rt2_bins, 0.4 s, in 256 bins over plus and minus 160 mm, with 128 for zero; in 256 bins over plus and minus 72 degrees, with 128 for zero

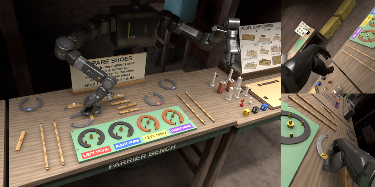R 405 -406 28, 0 0 -100, -12 -99 0, 18, tips 17 23 107, 17 70 107, 6 44 74, -10 40 67, -21 39 60. L 520 362 303, 0 0 -100, -94 34 0, 34, tips 15 -22 125, 23 -71 125, 7 -72 126, -10 -40 66, -21 -39 60. Base. Camera 1401 -616 920, -72 37 -59, 40 91 7

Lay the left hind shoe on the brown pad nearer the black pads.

0 127 128 109 127 128 127 205 128 128 128 128 128 128 128 128 128 128 128 128 128 128 128 128 128 128 128 128 128 164 128 128 128 128 128 128 128 128 128 128 128 128 128 128 128 128 128 128
